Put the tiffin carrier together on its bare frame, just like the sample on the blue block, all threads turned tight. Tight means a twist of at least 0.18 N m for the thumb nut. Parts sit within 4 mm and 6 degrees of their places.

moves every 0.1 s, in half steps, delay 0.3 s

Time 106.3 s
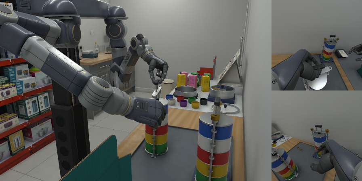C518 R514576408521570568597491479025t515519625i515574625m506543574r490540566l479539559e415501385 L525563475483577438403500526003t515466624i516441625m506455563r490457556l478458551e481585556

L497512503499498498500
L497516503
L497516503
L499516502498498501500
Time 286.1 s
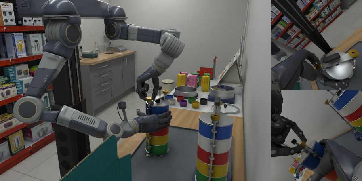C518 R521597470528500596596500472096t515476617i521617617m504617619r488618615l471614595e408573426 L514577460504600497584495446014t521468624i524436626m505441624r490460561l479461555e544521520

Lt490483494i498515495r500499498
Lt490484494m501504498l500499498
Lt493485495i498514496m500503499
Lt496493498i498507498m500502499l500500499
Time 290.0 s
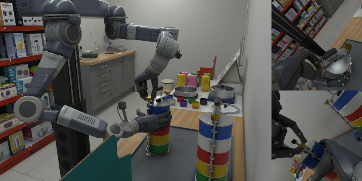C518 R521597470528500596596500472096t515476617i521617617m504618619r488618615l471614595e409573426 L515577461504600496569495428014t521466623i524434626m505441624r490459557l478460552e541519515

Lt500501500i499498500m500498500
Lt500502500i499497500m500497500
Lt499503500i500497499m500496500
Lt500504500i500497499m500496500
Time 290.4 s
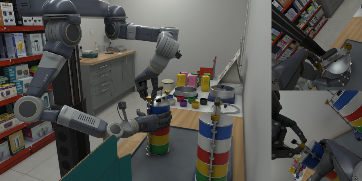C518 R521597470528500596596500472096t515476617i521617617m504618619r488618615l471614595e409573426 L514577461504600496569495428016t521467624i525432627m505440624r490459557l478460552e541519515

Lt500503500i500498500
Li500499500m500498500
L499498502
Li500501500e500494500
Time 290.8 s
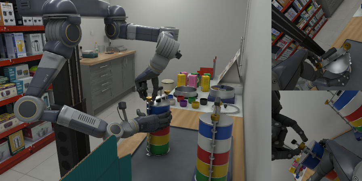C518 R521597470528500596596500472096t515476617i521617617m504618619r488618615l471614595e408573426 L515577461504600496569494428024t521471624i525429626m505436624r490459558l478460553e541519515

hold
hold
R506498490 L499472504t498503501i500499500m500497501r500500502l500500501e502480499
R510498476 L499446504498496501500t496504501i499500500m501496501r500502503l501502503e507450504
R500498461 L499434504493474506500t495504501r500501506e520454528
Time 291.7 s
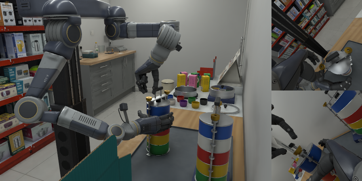C518 R522597464528500596596501472096t515476617i521617617m504618619r488618615l471614595e409573424 L515567461503600494575494434030t518475624i524428626m506431625r490460561l479461555e544511517

R459462434 L548504562494418531500t499500500l501500502
R456448446 L554516568496420530500
R455442458e464460481 L556520570496420532500e476560654
R462450469e471466483 L556520570499420534500l500499501e457554646
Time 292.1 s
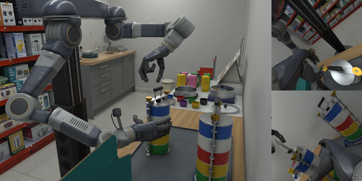C518 R516594448528500596596501472096t515476617i521617617m504618619r488618615l471614595e405568419 L520558467493599486599505486032t516477624i524430625m507430625r490460565l478462558e552514542

R473466478e480478489 L556522570501422533500e441554634
R487482489 L556522570501422535500e429548619
L556522570504422538500e421540605
L556522570507424540500e420530588
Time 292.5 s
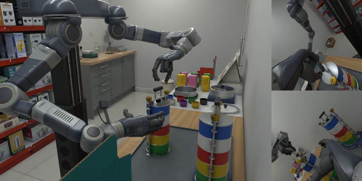C518 R507583437528500596596501472096t515476617i521617617m504618619r488618615l471614595e397560415 L531562481481595474584529545032t515477624i524430625m507430625r490460566l479461559e546528577

L556522570509428541500e423520575
L556522570510428545500e428508563
L556522568511430547500e438496552
L553520566513432548500e448486543
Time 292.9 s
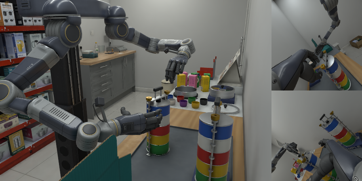C518 R506581436528500596596501472096t515476617i521617617m504618619r488618615l471614595e396558414 L544567496473589462532545583032t515477624i524430625m507430625r490460566l479461560e529537600

L553522566513432548500e456478537
L551522565511436549500e463470533
L545518560510440545500e472462528
L535514546509452535500
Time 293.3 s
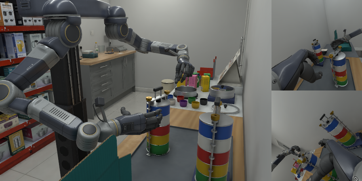C518 R506581436528500596596500472096t515476617i521617617m504618619r488618615l471614595e396558414 L556572511465580452468538587032t515477624i524430625m507430625r490460566l479461560e514537613

L525508531506468523500
L512504515503484512500
hold
hold
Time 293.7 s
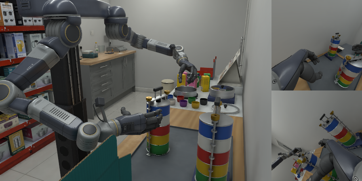C518 R506581436528500596596500472096t515476617i521617617m504618619r488618615l471614595e396559414 L566576523463572441424514564032t515477624i524430625m507430625r490460566l479461560e507530619

hold
hold
L496498501500500500500
hold
R498498499
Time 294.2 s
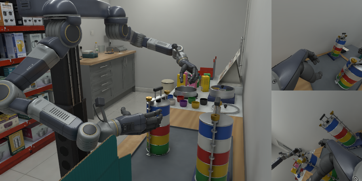C518 R506581436528500596596500472096t515476617i521617617m504618619r488618615l471614595e396558414 L568577525464571439419509559032t515477624i524430625m507430625r490460566l479461560e507528619

hold
hold
hold
hold
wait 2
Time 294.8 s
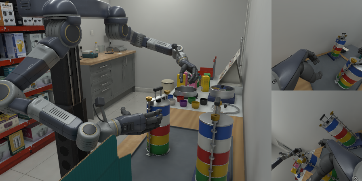C518 R506581436528500596596500472096t515476617i521617617m504618619r488618615l471614595e396558414 L568576525464571439419509558032t515477624i524430625m507430625r490460566l479461560e507528619

hold
hold
hold
hold
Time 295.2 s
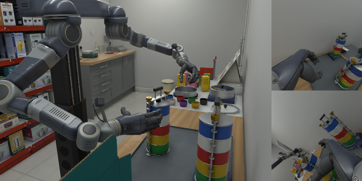C518 R506581436528500596596501472096t515476617i521617617m504618619r488618615l471614595e396558414 L568576525464571439419509558032t515477624i524430625m507430625r490460566l479461560e507528619

hold
hold
hold
hold
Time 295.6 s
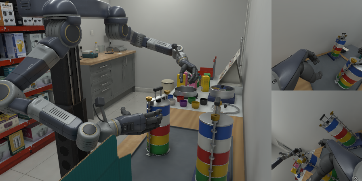C518 R506581436528500596596501472096t515476617i521617617m504618619r488618615l471614595e396558414 L568576525464571439419509558032t515477624i524430625m507430625r490460566l479461560e507528619

done
